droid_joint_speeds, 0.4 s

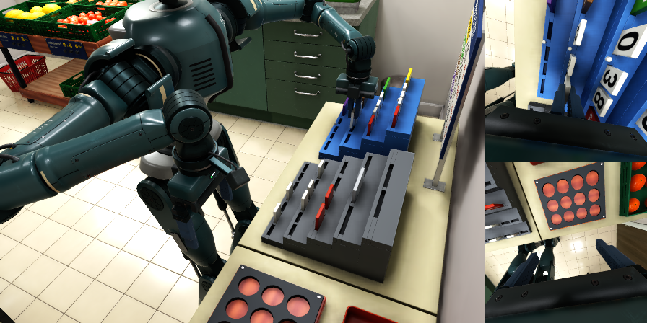R joints 137 89 -124 132 -80 100 -136, 299 -348 283, 0 0 -100, 0 -100 0, 110. L joints 68 65 -81 112 -102 83 -44, 406 300 129, 0 0 -100, 100 0 0, 7. Torso joints 474. Base. Camera 589 -691 756, -41 66 -63, 89 45 -10

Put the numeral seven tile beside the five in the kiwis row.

[0.00, 0.00, 0.00, 0.00, 0.00, 0.00, 0.00, 0.00, -0.03, -0.02, -0.01, -0.03, -0.03, -0.03, -0.01, 1.00, 0.000, 0.000, 0.000, 0.000]
